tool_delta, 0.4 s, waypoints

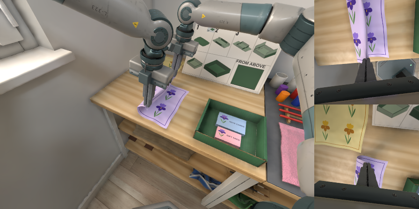R 83 356 573, -12 99 6, 86 14 -48, 2. L -36 354 363, -12 99 6, 87 14 -48, 2. Base. Head -10 45. Camera 446, 0 71 70, 100 0 0

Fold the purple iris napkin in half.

R500519514508500500503 L500520515507500500498 B500500501
